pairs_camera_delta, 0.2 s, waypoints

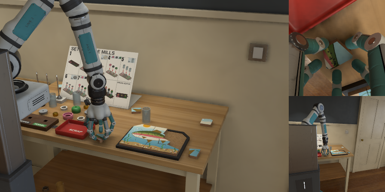R -194 165 1522, 1 92 40, 96 10 -25, 53, tips 0 -34 147, 33 -11 147, 21 28 147, -20 28 147, -33 -11 147. Base. Camera 781, -1 -92 -40

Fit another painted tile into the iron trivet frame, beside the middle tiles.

position x=+0 y=+9 z=+4 rotation rx=+0.1 ry=-0.1 rz=+0.1 grip=-9 thumb thumb_x=+0 thumb_y=+5 thumb_z=+0 index index_x=-5 index_y=+1 index_z=+0 middle middle_x=-3 middle_y=-4 middle_z=+0 ring ring_x=+3 ring_y=-5 ring_z=-1 little little_x=+5 little_y=+1 little_z=+0 | base forward=+0 left=+0 turn_left=+0.0
